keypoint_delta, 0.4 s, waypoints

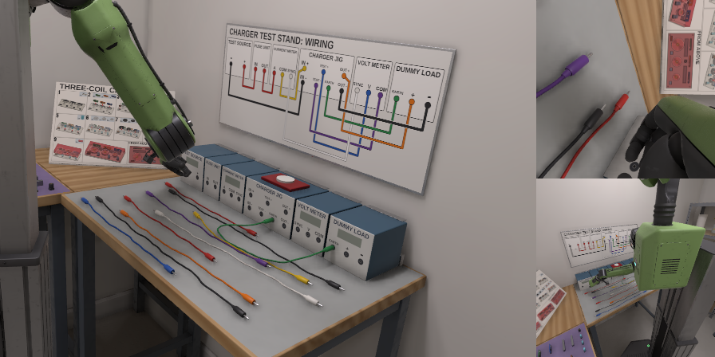R -205 468 1388, 68 69 25, -55 25 80, 6, tips 18 31 106, 18 62 108, 6 43 74, -10 40 66. Base. Camera 536, 3 31 95, 99 -11 0

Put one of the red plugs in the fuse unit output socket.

R510491525454544465467533474t500500500i500500500m500500499r500500500
